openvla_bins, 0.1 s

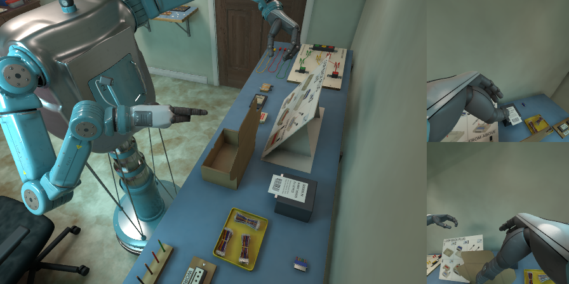R -72 -80 645, 59 -19 79, 81 18 -56, 72, tips 15 -12 123, 16 105 124, 6 44 74. L 195 -264 765, -29 96 -2, -90 -27 35, 26, tips 15 -26 125, 21 -67 125, 4 -67 125. Base. Camera 783, -6 -70 -71

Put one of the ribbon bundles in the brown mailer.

128 128 128 128 128 128 190 128 128 128 128 128 128 128 128 128 128 128 128 128 128 128 68 128 128 128 128 128 128 128 128 128 118 141 131
